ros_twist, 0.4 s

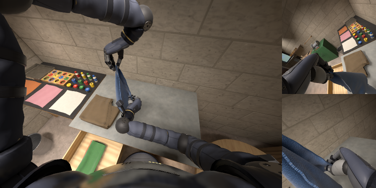R 483 65 1122, 81 38 -44, 43 -90 1, 0, tips 16 41 125, 22 52 126, 5 50 125, -13 47 122, -28 48 109. L 507 126 1347, -15 13 -98, 4 -99 -14, 0, tips 13 -37 125, 21 -50 126, 3 -51 126, -13 -47 121, -28 -49 109. Base. Head 0 53. Camera 125 1 1626, 61 0 -80, 0 -100 0

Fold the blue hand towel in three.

right_twist: {linear: {x: 0.008, y: -0.056, z: 0.024}, angular: {x: -0.08, y: 0.12, z: 0.41}}
right_gripper: {position: 0.000}
right_thumb: {thumb_x: 0.000, thumb_y: 0.000, thumb_z: 0.000}
right_index: {index_x: 0.000, index_y: 0.000, index_z: 0.000}
right_middle: {middle_x: 0.000, middle_y: 0.000, middle_z: 0.000}
right_ring: {ring_x: 0.000, ring_y: 0.000, ring_z: 0.000}
right_little: {little_x: 0.000, little_y: 0.000, little_z: 0.000}
left_twist: {linear: {x: -0.001, y: -0.008, z: -0.010}, angular: {x: 0.01, y: 0.00, z: -0.55}}
left_gripper: {position: 0.000}
left_thumb: {thumb_x: 0.000, thumb_y: 0.000, thumb_z: 0.000}
left_index: {index_x: 0.000, index_y: 0.000, index_z: 0.000}
left_middle: {middle_x: 0.000, middle_y: 0.000, middle_z: 0.000}
left_ring: {ring_x: 0.000, ring_y: 0.000, ring_z: 0.000}
left_little: {little_x: 0.000, little_y: 0.000, little_z: 0.000}
cmd_vel: {linear: {x: 0.000, y: 0.000}, angular: {z: 0.000}}
head: {pan: 0.00, tilt: 0.00}
